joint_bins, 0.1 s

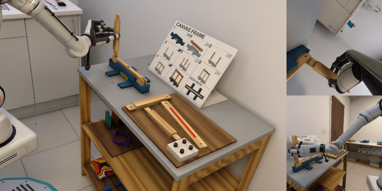R joints 1 10 127 -11 -60 -57, 752 45 187, 96 -30 2, 30 96 -1, 27, tips 21 42 177, 34 90 178, 8 90 177, -15 61 79, -32 60 72. Torso joints 374. Base. Camera -251 -862 671, 70 48 -52, 61 -79 10

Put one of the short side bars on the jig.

128 129 128 129 127 128 24 128 128 128 128 128 128 128 128 128 128 128 128 128 128 128 128 128 128 128
